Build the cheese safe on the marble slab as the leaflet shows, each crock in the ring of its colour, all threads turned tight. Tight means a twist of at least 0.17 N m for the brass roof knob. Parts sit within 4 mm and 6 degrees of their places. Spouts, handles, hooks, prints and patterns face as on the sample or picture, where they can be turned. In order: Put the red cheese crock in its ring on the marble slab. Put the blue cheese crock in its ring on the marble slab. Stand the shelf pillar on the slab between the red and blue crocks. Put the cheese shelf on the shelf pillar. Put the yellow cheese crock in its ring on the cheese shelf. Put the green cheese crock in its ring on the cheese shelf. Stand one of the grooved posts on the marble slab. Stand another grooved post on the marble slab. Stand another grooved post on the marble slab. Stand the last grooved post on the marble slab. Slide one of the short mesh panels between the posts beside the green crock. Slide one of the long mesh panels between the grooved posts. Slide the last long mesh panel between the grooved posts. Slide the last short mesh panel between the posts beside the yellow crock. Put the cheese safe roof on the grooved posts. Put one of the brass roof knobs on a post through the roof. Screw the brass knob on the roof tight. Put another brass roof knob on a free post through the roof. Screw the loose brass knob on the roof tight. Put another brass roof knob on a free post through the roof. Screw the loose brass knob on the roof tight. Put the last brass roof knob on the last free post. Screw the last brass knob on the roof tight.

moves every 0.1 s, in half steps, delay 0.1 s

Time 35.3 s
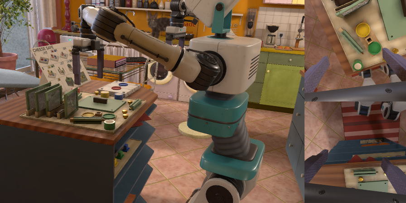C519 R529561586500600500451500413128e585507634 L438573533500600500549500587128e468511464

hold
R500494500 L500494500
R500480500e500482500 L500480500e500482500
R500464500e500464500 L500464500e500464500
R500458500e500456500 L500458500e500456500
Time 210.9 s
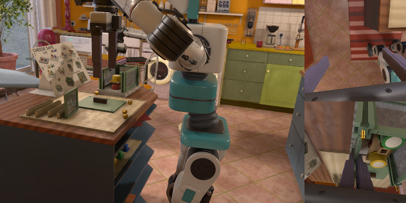C519 R440591668480582446594500465006e520540670 L465547462500600500517500599128e510513412

hold
hold
R501496498
R501488498
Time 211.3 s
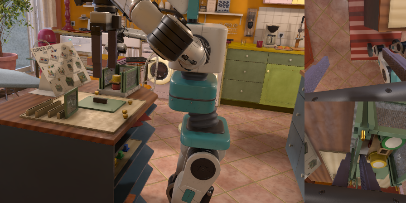C519 R440591668480582446594500465021e520540670 L465547462500600500517500599128e510513412

R500476500
R498458499
R498444493
R495444478501498498500
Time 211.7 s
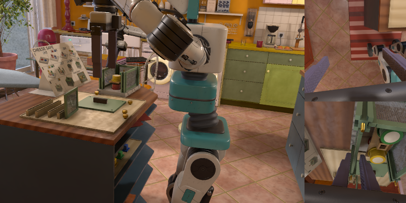C519 R440584668480582446593500464021e520536670 L465547462500600500517500599128e510513412

R490454458
R486476432504498498500
R481494412506496499503
R477504404506496499500
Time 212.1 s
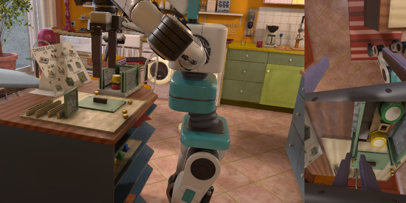C519 R437576656481583448594500466021e520535670 L465547462500600500517500599128e510513412

R477506402506496499500
R476506399504494498500
R476508399505494497500
R478508400507496498500
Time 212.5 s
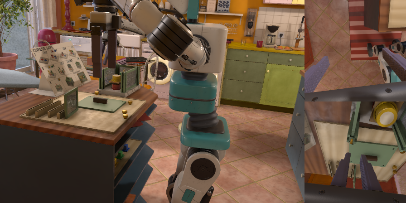C519 R432577634484586451595500470024e514536667 L465547462500600500517500599128e510513412

R479506398506496499500
R478506400506496499500e454492468
R476506399506496499500
R476506399506496499500
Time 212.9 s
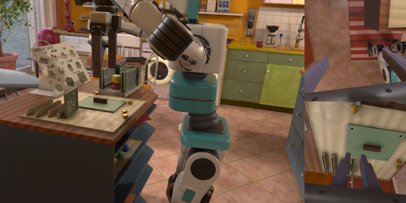C519 R427579611487589456596500473024e505535660 L465547462500600500517500599128e509514412

R478506400506494499500
R477508402504496498500
R475506400504496498500
R476506399507496498500
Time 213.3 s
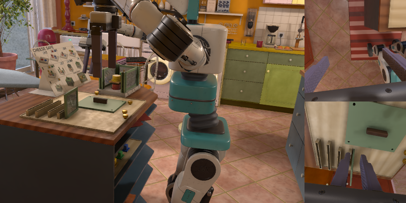C519 R421580589490591459597500476024e493534647 L465547462500600500517500599128e509513412

R478508400508496499500
R478506400506496499500
R477506404506496499500
R479510414506496499500
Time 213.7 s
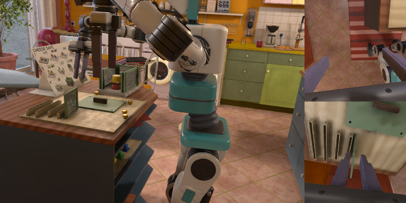C519 R416582566493593464598499480024e483531628 L465547462500600500517500599128e509513412

R484512428504496501500
R489512453
R493510474
R496506489500500500500
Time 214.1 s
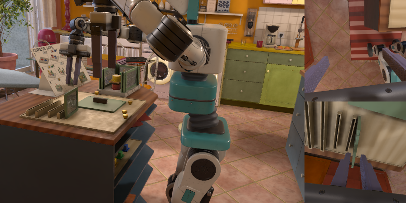C519 R413584553494594466598500482024e479531616 L465547462500600500517500599128e509513412

hold
hold
hold
R500504503
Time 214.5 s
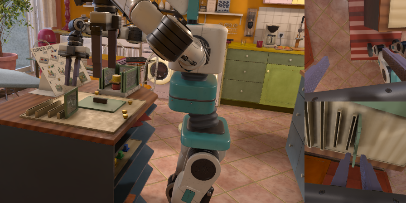C519 R413585552494594466598500482024e479531615 L465547462500600500517500599128e509514412

R500510503
R500522503
R500532503
R500538503
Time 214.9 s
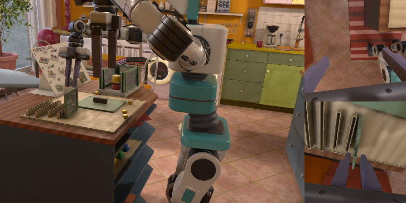C519 R413588552494594466598500482024e479534616 L465547462500600500517500599128e510514412

R500536500
R500528500
R500516500
hold
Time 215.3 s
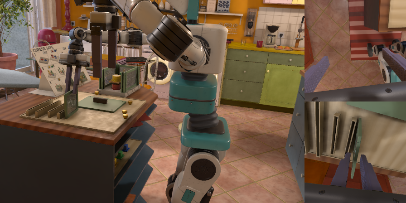C519 R413595552494594466598500482024e480536616 L465547462500600500517500599128e510514412

hold
R500500500500500500477
hold
hold
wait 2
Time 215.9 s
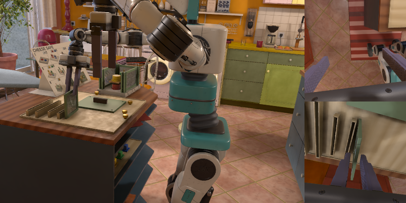C519 R413595552494594466598500482009e480537616 L465547462500600500517500599128e510514412

hold
hold
hold
R500488500
R500474500
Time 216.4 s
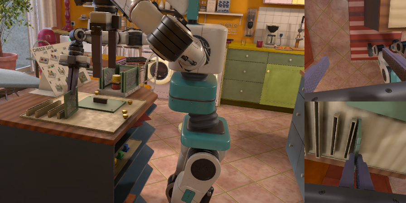C519 R413595552494594466598500482006e480536616 L465547462500600500517500599128e510514412

R500456503
R502442507502498501500
R508440519504490501500
R515448533507482501500
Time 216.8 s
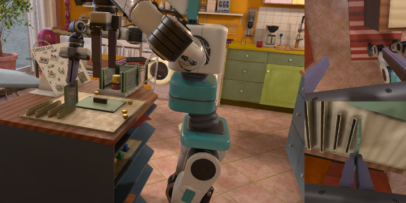C519 R414583554494594468599501485006e480530617 L465547462500600500517500599128e509514412

R519462549510476500500
R524474563514470501500
R526480570514468501500
R528482571516466500500
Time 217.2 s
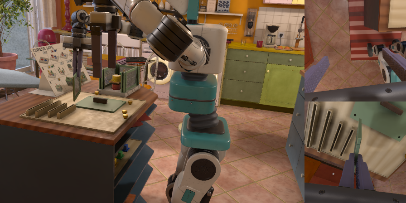C519 R418577565498597475600503504006e481526621 L465547462500600500517500599128e509514412

R529480572514466498500
R531478574511466496500
R531478576509464495500
R530478578509464495500
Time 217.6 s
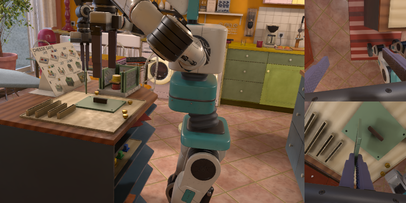C519 R425572584506599485594499534006e484522631 L465547462500600500517500599128e510514412

R531478579507464495500
R532476578505464494500e522470536
R533476580502464491500e526456534
R534476582500464490500e529454531
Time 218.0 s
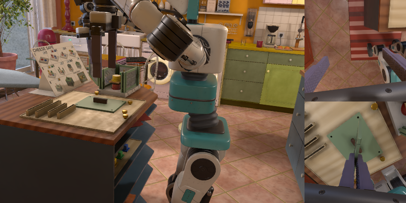C519 R432567599513599491583494555006e488519637 L465546462500600500517500599128e510513412

R533476580498466490500e533456529
R533474580495466491500e533462526
R534474582492464491500e533470526
R534474582491464492500e528472523
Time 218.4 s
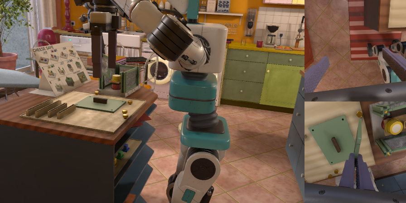C519 R439562617522597493565491576006e495509643 L465547462500600500517500599128e510513412

R534474579488466493500e525470517
R532476575486468492500e523480513
R525486564488474493500e516498513
R521498550491480495500e509506515
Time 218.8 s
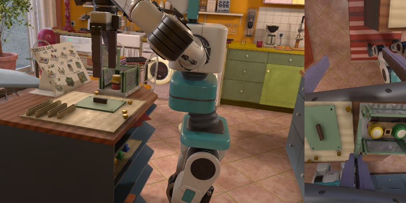C519 R447556636530595489542498591006e501504649 L465547462500600500517500599128e510513412

R513508531494486498500e507506511
R506510515497492497500
R502506507
hold
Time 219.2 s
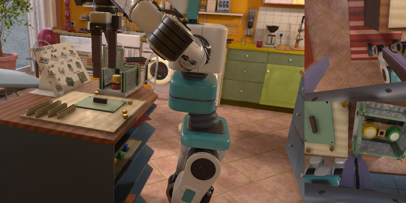C519 R449558641533594488535500594006e502505650 L465547462500600500517500599128e510513412

hold
hold
R501504498502500504500
R503506497502500507500
R503506497501500508500
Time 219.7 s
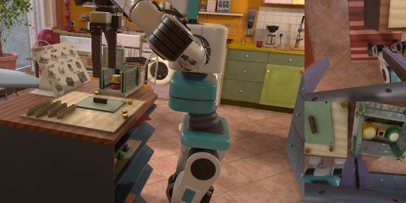C519 R450558641531594489535499594006e504505652 L465547462500600500517500599128e510513412

R503508497501500508500
R500512497501500506500
R500514500
R503510500
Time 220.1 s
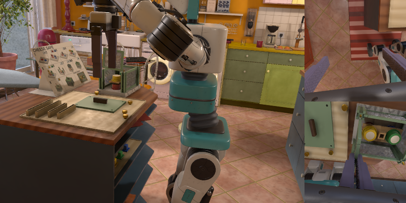C519 R450561640526596490535501594006e506505655 L465547462500600500517500599128e510513412

R504506498
R497504500499500494500
R492504504496500489500
R493504502
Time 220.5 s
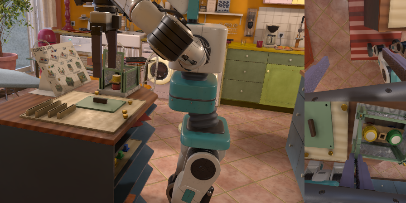C519 R450562640529595489535500594006e504506653 L466546462500600500517500599128e510513412

hold
hold
hold
hold
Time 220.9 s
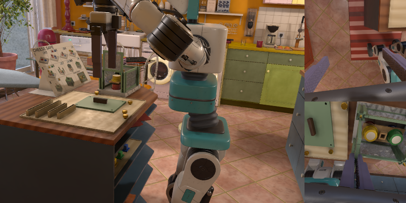C519 R449562640531594488535500594006e503507652 L466547462500600500517500599128e510513412

R500520500
R500540500
R499562502
R499578502
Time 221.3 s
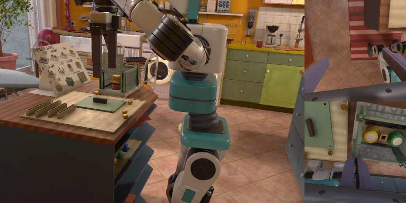C519 R449568640531594488535500594006e503510654 L465547462500600500517500599128e510513412

R500584500
R500578500
R499562502500500500500
R499544502
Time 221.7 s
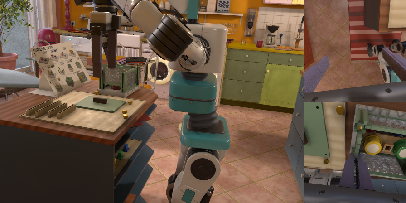C519 R449586641531594488535500594006e502517656 L465547462500600500517500599128e510513412

R502528501
R502516501
hold
hold
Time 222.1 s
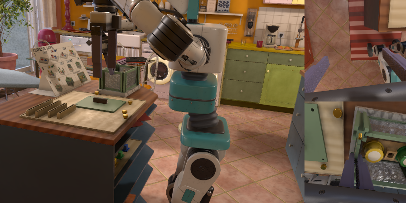C519 R449591641532594488535500594006e502519656 L466547462500600500517500599128e510513412

hold
R500504500
R500500500500500500515
hold
hold
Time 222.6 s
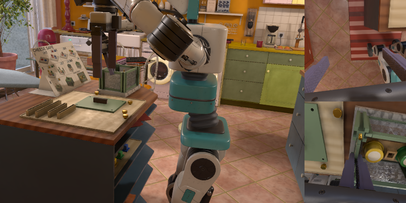C519 R449591641532594488535500594014e502519656 L465547462500600500517500599128e510513412

hold
R498496499
R498488499
R500478500
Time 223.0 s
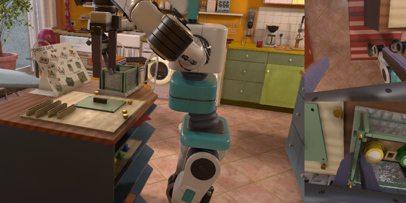C519 R449590641532594488535500594021e502518656 L465547462500600500517500599128e510513412

R500460500
R500446497
R497452485502500504500
R495470468502498507510e503476497
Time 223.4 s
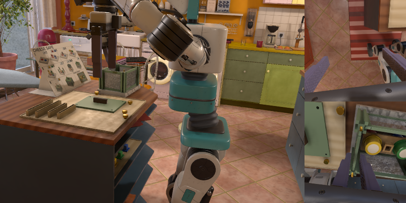C519 R449580639530595488535500594021e503514655 L465547462500600500517500599128e510513412

R492498450504498508500e501484496
R487526433504498511500e497494495
R485544423504496514500
R484550418505496517500
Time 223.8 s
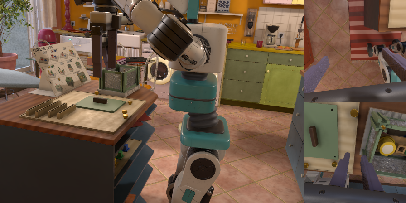C519 R446584625523597492533500594031e502512654 L465547462500600500517500599128e510513412

R485552416505496517500
R484550418505496517500
R483550417503496515500
R484550418503496515500
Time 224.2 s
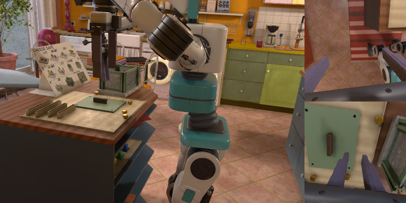C519 R443595607511599497530500595031e497514649 L465547462500600500517500599128e510513412

R485546423503498515500
R487540433503498513500
R491528451502498510500e481502472
R495518471502498507500e489496481
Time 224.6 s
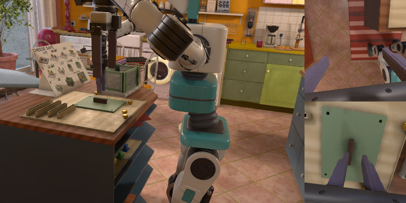C519 R440604593502600500528500596031e492516643 L465547462500600500517500599128e510513412

R497508487
hold
hold
hold
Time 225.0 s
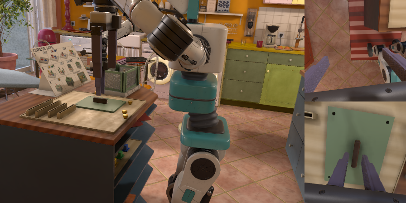C519 R439605591500600500527500596031e491516641 L465547462500600500517500599128e510513412

R500504500
R500510500
R499522502
R500532503
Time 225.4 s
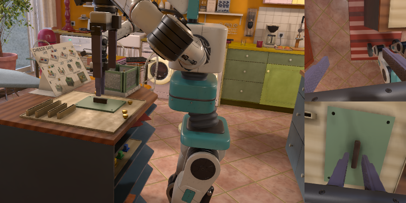C519 R439608591500600500528500596031e490517641 L465547462500600500517500599128e510513412

R500536500
R500536500
R500526500
R500514500
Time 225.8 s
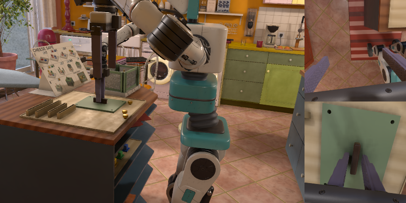C519 R439615591500600500528500596031e489521640 L465547462500600500517500599128e510513412

R500506500
hold
hold
R500500500500500500477
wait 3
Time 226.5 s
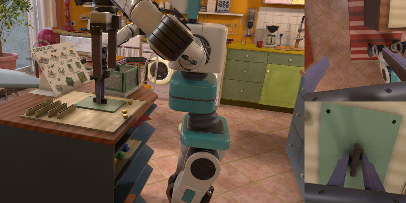C519 R439616591500600500528500596031e489521640 L465547462500600500517500599128e510513412

hold
hold
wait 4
R500486500
R500468500
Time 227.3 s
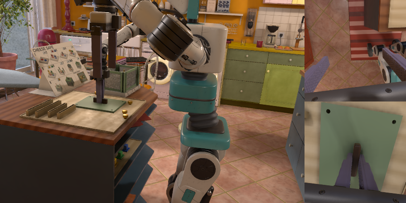C519 R439616591500600500528500596015e489521640 L465547462500600500517500599128e510513412

R500440500
R501416498
R498400499
R500396500
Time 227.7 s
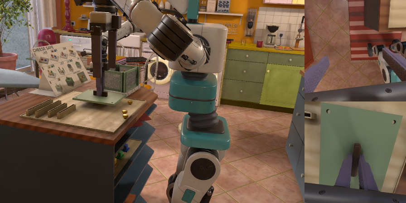C519 R439601591500600500528500596015e492513641 L465547462500600500517500599128e510513412

R502402507500496500500e519454505
R503414518500490500500e521462509
R508434532500482500500e525474520
R512454546500474500500e527488530
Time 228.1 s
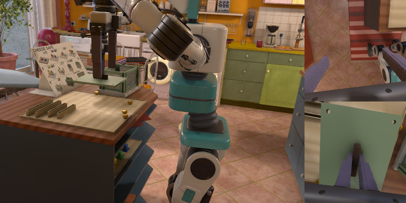C519 R440581593500600500522500598015e497505644 L465547462500600500517500599128e510513412

R513468557498468499500e531496535
R515476561500464500500
R515480561500462500500
R514480563501462498500
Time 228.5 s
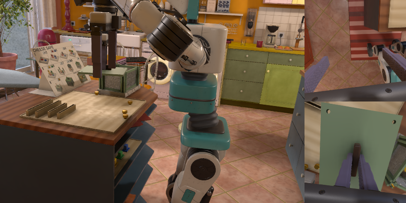C519 R443574606500600499496500600015e504505653 L465547462500600500517500599128e510513412

R515480564501464498500
R515480564502464501500
R515478564502462501500
R515478561500462500500
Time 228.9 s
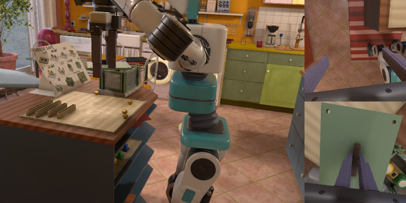C519 R447570620499600500468500595015e512507660 L465547462500600500517500599128e510513412

R514480563501462498500
R515480564501462498500
R514478563500464500500e531500519
R514478563500464500500
